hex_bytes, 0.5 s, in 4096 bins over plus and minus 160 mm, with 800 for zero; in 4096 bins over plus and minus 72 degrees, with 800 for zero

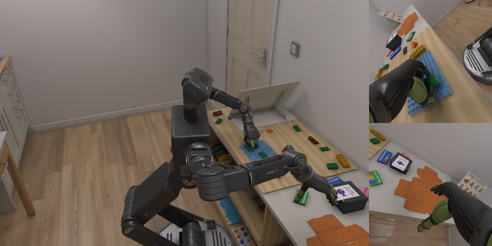R 431 850 819, 0 100 0, 100 0 3, 96, tips 15 -12 123, 21 106 124, 4 106 125, -13 107 122, -28 104 102. L 326 1089 1478, 0 100 1, -30 -1 95, 16, tips 17 -25 106, 17 -68 107, 6 -45 63, -10 -42 56, -22 -41 51. Base. Camera 1118, -2 52 85, 100 5 0

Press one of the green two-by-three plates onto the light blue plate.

7FF7FA7FE80080080000080080080080080080080080080080080080080080080081380D8127D88BB803FDD800800800800800800800800800800800800800800800800800800
